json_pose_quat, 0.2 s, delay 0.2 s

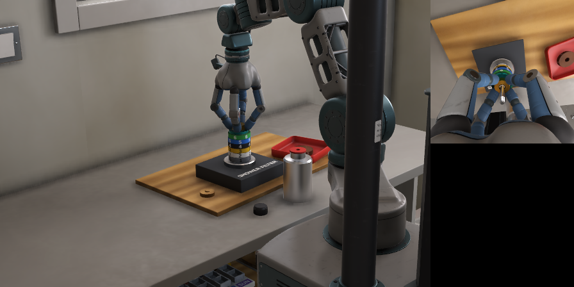R 595 -152 155, 0 0 -100, -78 -63 0, 25, tips 0 -22 156, 22 0 156, 0 22 157, -22 0 156. Base. Camera -704 939 702, 74 -58 -33, -62 -78 -3
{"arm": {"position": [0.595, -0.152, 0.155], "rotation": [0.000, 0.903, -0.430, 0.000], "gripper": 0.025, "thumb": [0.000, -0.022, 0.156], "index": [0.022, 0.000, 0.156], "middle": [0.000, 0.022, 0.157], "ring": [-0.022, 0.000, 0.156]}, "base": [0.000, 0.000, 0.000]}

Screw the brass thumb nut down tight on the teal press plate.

{"arm": {"rotation": [0.000, 0.936, -0.352, 0.000], "gripper": 0.037, "thumb": [0.000, -0.029, 0.156], "index": [0.029, 0.000, 0.156], "middle": [0.000, 0.029, 0.157], "ring": [-0.029, 0.000, 0.156]}}
